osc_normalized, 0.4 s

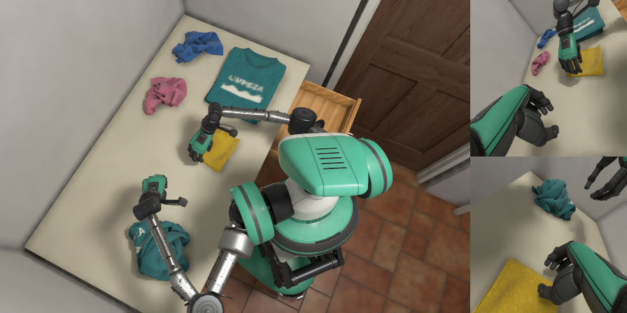R 394 250 868, -1 -2 -100, -53 85 -1, 36, tips 15 21 124, 21 72 125, 4 72 125, -12 73 121, -28 75 110. L 261 445 1000, -1 1 -100, -96 29 1, 28, tips 15 -25 124, 21 -68 125, 4 -69 125, -13 -68 122, -27 -71 109. Base. Camera -117 342 2187, 32 -15 -93, -37 -93 2

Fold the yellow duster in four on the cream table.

[0.000, 0.024, -0.013, 0.002, 0.005, 0.016, 0.26, 0.000, 0.000, 0.000, 0.000, 0.000, 0.000, 0.000, 0.000, 0.000, 0.000, 0.000, 0.000, 0.000, 0.000, 0.000, 0.000, 0.000, 0.000, 0.000, 0.000, 0.000, 0.42, 0.000, 0.000, 0.000, 0.000, 0.000, 0.000, 0.000, 0.000, 0.000, 0.000, 0.000, 0.000, 0.000, 0.000, 0.000, 0.000, 0.000, 0.000]
